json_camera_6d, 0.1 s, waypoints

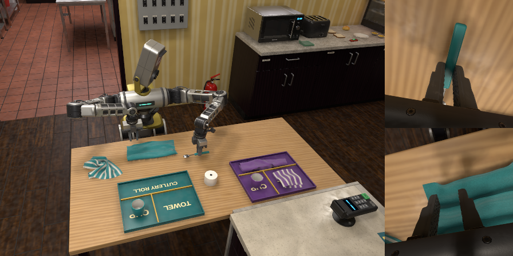R -351 63 1799, -4 81 59, 96 -14 26, 28. L 39 143 1747, -4 81 58, 31 56 -77, 13. Base. Camera 1178, 4 -81 -58
{"right": {"position": [-0.351, 0.063, 1.799], "rotation": [-0.294, -0.571, 0.767, 0.955, -0.142, 0.260], "gripper": 0.028}, "left": {"position": [0.039, 0.143, 1.747], "rotation": [0.951, -0.145, 0.272, 0.306, 0.562, -0.768], "gripper": 0.013}, "base": [0.000, 0.000, 0.000]}

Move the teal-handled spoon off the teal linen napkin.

{"right": {"position": [-0.351, 0.063, 1.798], "rotation": [-0.290, -0.572, 0.767, 0.956, -0.140, 0.257], "gripper": 0.028}, "left": {"position": [0.054, 0.153, 1.760], "rotation": [0.948, -0.157, 0.279, 0.317, 0.564, -0.762], "gripper": 0.009}, "base": [0.000, 0.000, 0.000]}
